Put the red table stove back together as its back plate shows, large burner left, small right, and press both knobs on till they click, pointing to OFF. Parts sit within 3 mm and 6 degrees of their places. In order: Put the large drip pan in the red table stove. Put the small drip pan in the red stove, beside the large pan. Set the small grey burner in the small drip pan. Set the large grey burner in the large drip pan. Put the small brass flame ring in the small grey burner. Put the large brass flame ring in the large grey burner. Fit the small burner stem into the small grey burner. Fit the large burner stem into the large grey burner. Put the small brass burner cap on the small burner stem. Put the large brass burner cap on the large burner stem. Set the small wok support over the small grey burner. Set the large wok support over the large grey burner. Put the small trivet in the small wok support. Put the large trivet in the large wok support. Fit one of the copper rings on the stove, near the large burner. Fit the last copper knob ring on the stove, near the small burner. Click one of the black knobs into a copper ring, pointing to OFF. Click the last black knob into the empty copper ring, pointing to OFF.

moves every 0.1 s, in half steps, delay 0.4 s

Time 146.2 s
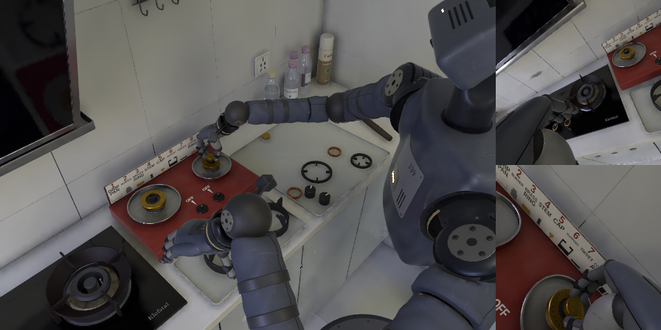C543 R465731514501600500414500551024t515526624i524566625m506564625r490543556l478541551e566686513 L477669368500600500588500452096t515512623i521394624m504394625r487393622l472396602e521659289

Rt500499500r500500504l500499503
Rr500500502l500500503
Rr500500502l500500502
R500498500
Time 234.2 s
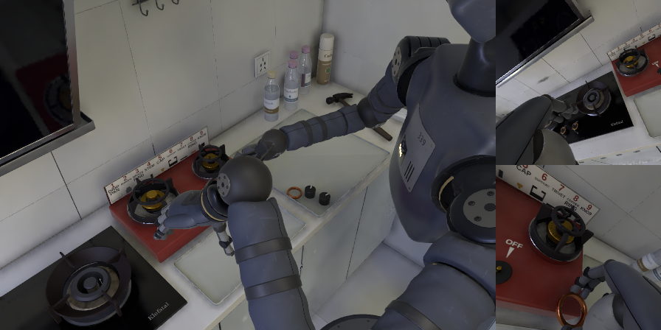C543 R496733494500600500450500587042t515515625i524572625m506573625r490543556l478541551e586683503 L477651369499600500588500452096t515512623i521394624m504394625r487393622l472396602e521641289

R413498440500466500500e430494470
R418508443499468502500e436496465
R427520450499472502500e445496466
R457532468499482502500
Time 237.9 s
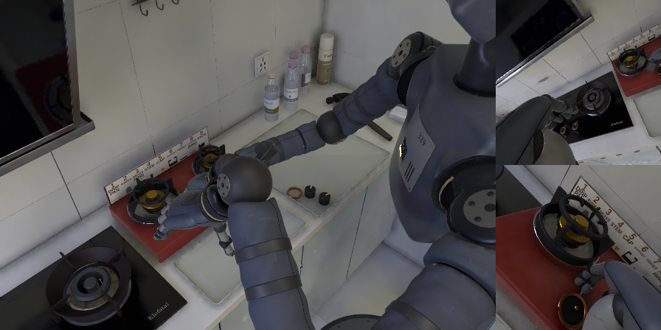C543 R460742469499600499415500553063t515508625i523589625m506584625r490540563l479539556e556684487 L477651368499600500588500452096t515512623i521394624m504394625r487393622l472396602e521641289

R500500500
R500488500l501500501
R500466500
R516454512500506500500m500499500
R544456531500516500500
R574470545500524500500
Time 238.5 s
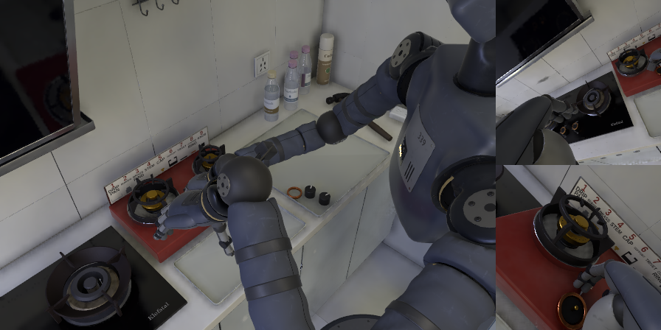C543 R460741469499600499415500553062t515508625i523585625m506586626r490540566l478539559e556684487 L477651368500600500588500452096t515512623i521394624m504394625r487393622l472396602e521641289

R592488551500528500500e570500543
R600502550500528500500e576498542
R601508545501528498500
R602510541501526498500
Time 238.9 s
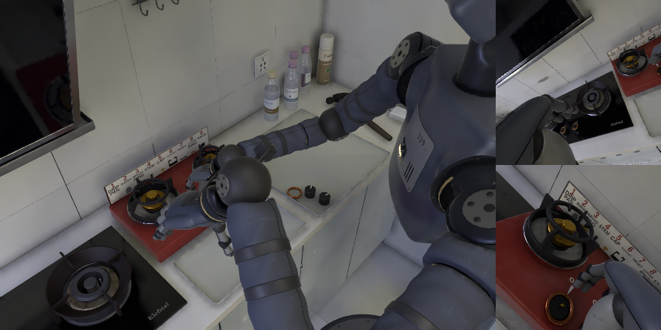C543 R464734472499600499418500557062t515508625i523585625m506586626r490540566l479539559e559683491 L476651368500600500588500452096t515512623i521394624m504394625r487393622l472396602e521641289

R604512535501524498500
R605514533501524498500
R606516532498524499500e581480526
R606520529498522499500e579474524
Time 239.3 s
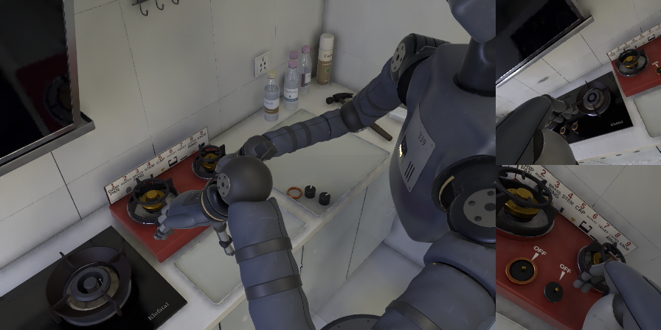C543 R484732482499600500432499573062t515508625i523585625m506586626r490540566l479539559e575683500 L477651369500600500588500452096t515512623i521394624m504394625r487393622l472396602e521641289

R604526525501520498500e578474516
R598538523501518498500e572478507
R588548519501516498500e563482500
R568552513500514500500e546490495
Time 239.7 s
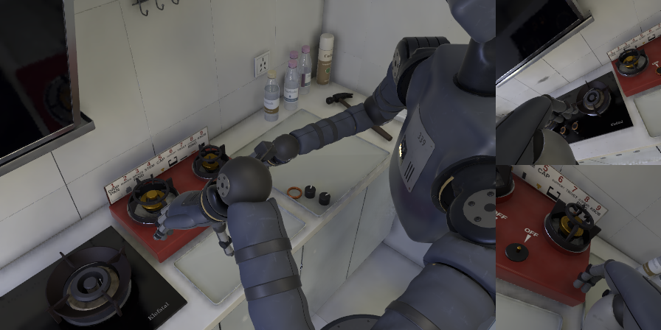C543 R507735490499600500446500584062t515508625i523585625m506586626r490540566l479539559e594681505 L477651368500600500588500452096t515512623i521394624m504394625r487393622l472396602e521641289

R542548507500508500500
R520534503
R507516500
hold
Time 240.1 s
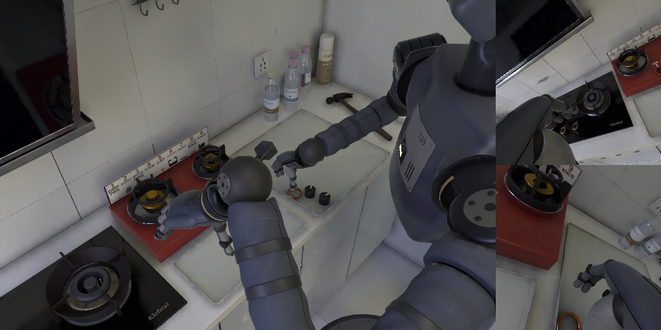C543 R528743495500600500458500591062t515508625i523585625m506586626r490540566l479539559e609676508 L477651369500600500588500452096t515512623i521394624m504394625r487393622l472396602e521641289

hold
R500498500500502500500
hold
hold
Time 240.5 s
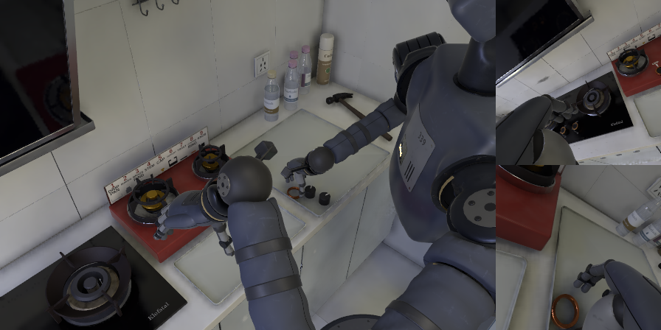C543 R534750496499600500461500592062t515508625i523585625m506586626r490540566l479539559e613676506 L477651369500600500588500452096t515512623i521394624m504394625r487393622l472396602e521641289

R499508502500500497500t500502500i500499500m500498499
R499516502t501512500i500494500m500494499r500500498l500500499
R500522500t501504500i500498500m500498500r500500499l500499500
R500524500t500499500i500501500r500500501l500500501
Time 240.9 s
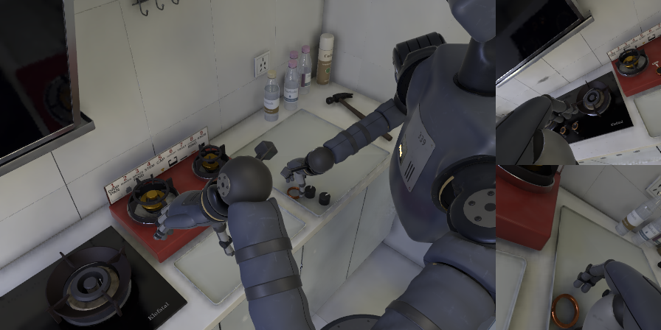C543 R534750496499600500462500592062t515508625i523585625m506586626r490540566l479539559e613676506 L477651368499600500588500452096t515512623i521394624m504394625r487393622l472396602e521641289

R500520500i500503500m500502500r500500501l500500501
R500514500
R500508500
hold
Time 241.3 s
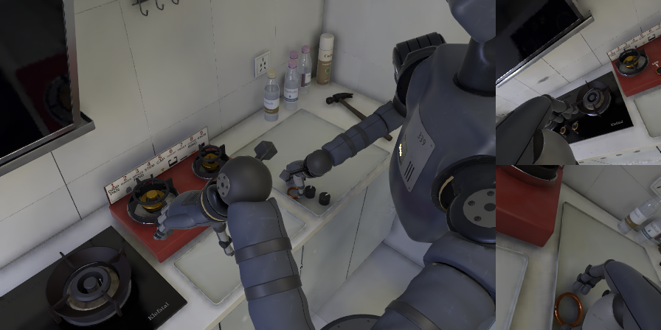C543 R534754496501600500462500592052t515515625i523581625m506582625r490540565l479539559e613677505 L477651368500600500588500452096t515512623i521394624m504394625r487393622l472396602e521641289

hold
hold
Rt500505500i501495500m500495501
hold
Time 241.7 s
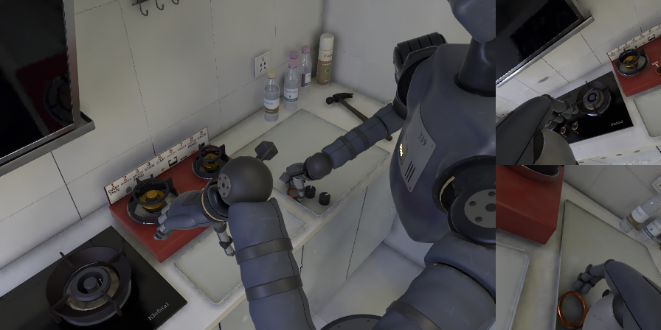C543 R534756496500600500462500592058t515511625i523583625m506583625r490540566l479539560e612678504 L477651368499600500588501452096t515512623i521394624m504394625r487393622l472396602e521641289

Rm500495500
Rt501505500i500495500m500495500
Ri500495500m500495500
Rm500495500
Rt501504500i500495500m500495500
Rt501505500i500495500m500495500
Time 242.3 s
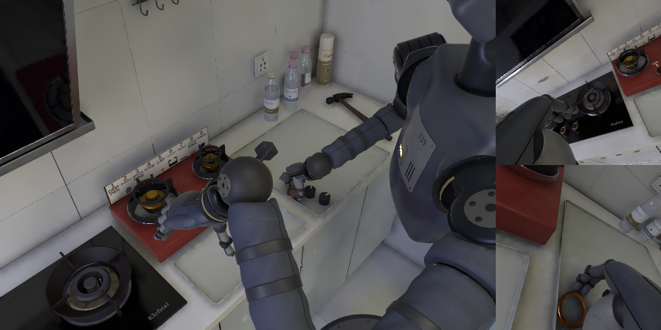C543 R533756497500600500462500592052t514513625i524579625m506581625r490540566l479539560e612678504 L477651368499600500588501452096t515512623i521394624m504394625r487393622l472396602e521641289

Ri500495500m500498500
Rt500501500i499494500m500501500
Rt501504500i499498500m500498500
Rt501510499i499496499m500495499r500500498l500500498
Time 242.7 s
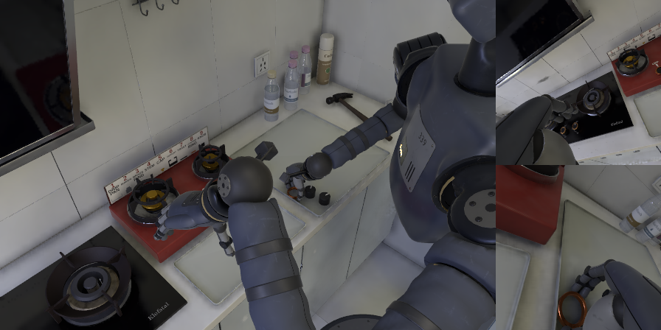C543 R533756497500600500462500592046t515514625i524576625m506575625r490540566l479539560e612678504 L477651368499600500588501452096t515512623i521394624m504394625r487393622l472396602e521641289

Rt502516497i499493498m500493498r500500497l501500497
Rt502517497
Ri499492499m500493498r500500497l501501497
Rt501516498r500500497
Rl501500498
Rr500500497l500500498
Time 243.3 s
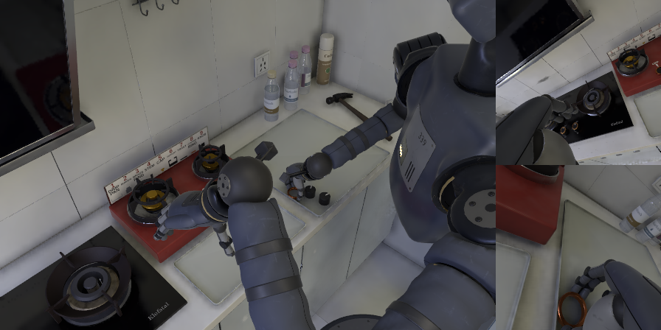C543 R533756496500600500462500592043t515515624i524574625m506573625r490540564l479539558e612678504 L477651368499600500588501452096t515512623i521394624m504394625r487393622l472396602e521641289

hold
R500502500r500501497l500500498
R500494500
R500486500500500500500r500501498l500501498
R499482502
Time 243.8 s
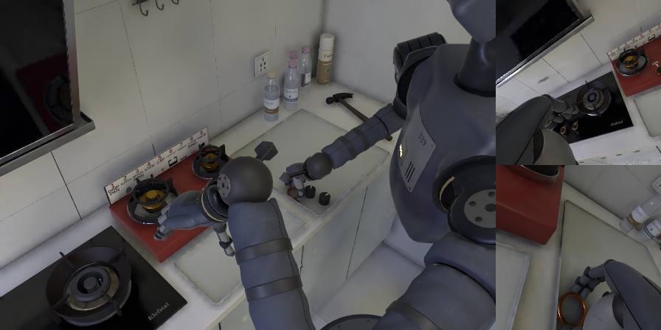C543 R533756496500600500462500592043t515516624i524573625m506573625r490540560l479540555e612678504 L477651368499600500588501452096t515512623i521394624m504394625r487393622l472396602e521641289

R500474500
R501460498r499501499l500501499e500484517
R487446498500498500500
R460440497500492500500
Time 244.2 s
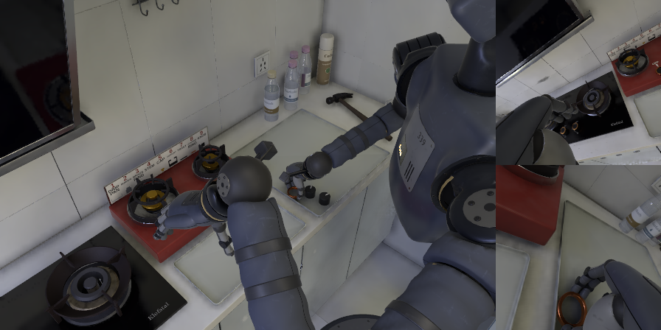C543 R533754496500600500462500592043t515516624i524574626m506573625r490541558l479540553e613678504 L477651369500600500588500452096t515512623i521394624m504394625r487393622l472396602e521641289

R434444495500488500500r500502499
R414454491500484500500
R405466487500482500500e427518500
R404472485500480500500
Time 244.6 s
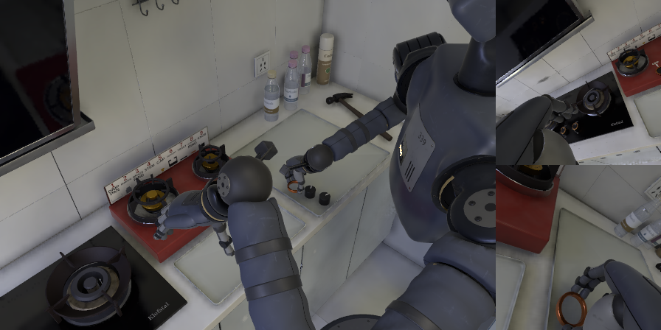C543 R532746496500600500461500592043t515516624i524574626m506573625r490542556l478541551e612675507 L477651368499600500588501452096t515512623i521394624m504394625r487393622l472396602e521641289

R403472483500478500500
R403472480500478500500
R405474477500478500500
R406476472499476502500
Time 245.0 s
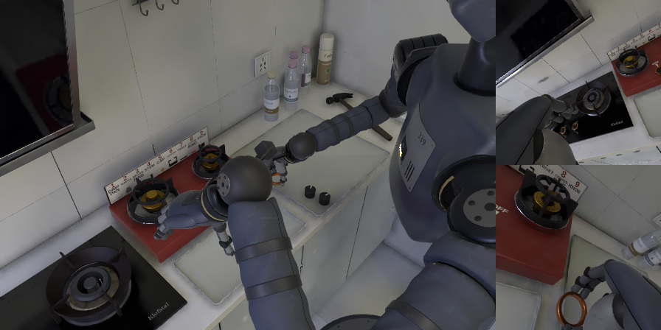C543 R516736494500600500451500587043t515516624i524574626m506573625r490543556l478542551e600678508 L477651368499600500588500452096t515512623i521394624m504394625r487393622l472396602e521641289

R407478468499474502500e425500484
R408484463500472500500e424496481
R421506466500476500500e438500476
R448540473499484502500
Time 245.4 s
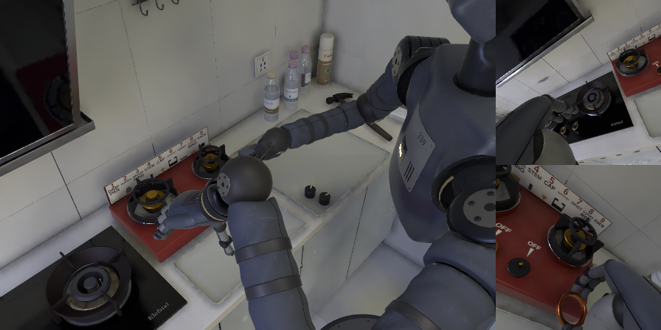C543 R495730490501600500438500578042t515516624i524574626m506573625r490543556l478542551e584681505 L477651369499600500588500452096t515512623i521394624m504394625r487393622l472396602e521641289

R474558485499490502500
R492554494
R503536500
R504516501
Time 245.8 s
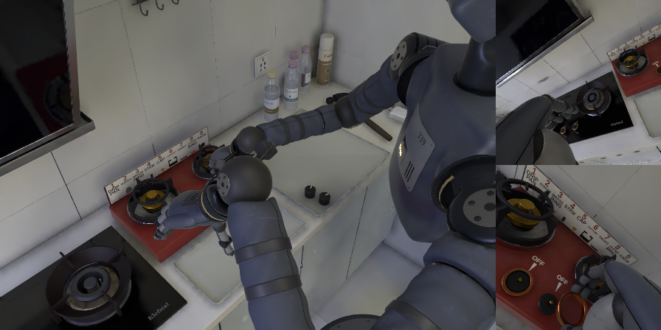C543 R476728483501600500424501565042t515516624i524574626m506573625r490543556l478542551e568681500 L477651369499600500588500452096t515512623i521394624m504394625r487393622l472396602e521641289

hold
hold
hold
R500500500500500503500
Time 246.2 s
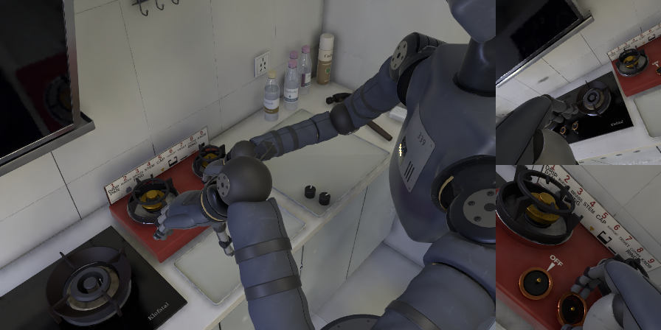C543 R472739480501600500421501561042t515516624i524574626m506573625r490543556l478542551e566683496 L477651369499600500588500452096t515512623i521394624m504394625r487393622l472396602e521641289

R500500503501500506500
hold
R502502501
R500506500
R500508500
